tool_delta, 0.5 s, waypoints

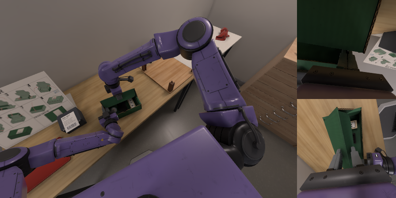R -179 525 359, -5 99 10, 45 12 -89, 30. L -273 590 314, -49 18 85, -87 2 -50, 6. Base. Camera 694, 0 84 54, 100 0 0

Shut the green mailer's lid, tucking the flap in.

R501497507517500500497 L500499488505512503516 B500500500
